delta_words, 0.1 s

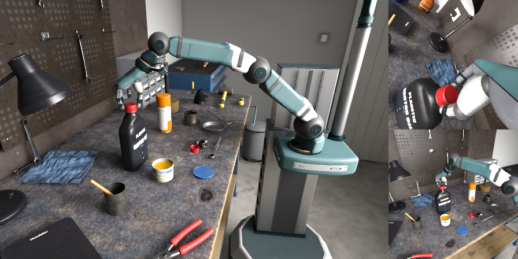R -229 299 859, -6 99 15, -94 -1 -35, 24, tips 13 18 124, 15 71 126, 7 44 66. Camera 1400, 0 42 91, 100 0 0

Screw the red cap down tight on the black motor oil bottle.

R down 1 tipnear 11 cw 15 tipright 3 close 15t502508500i501494499m500500500
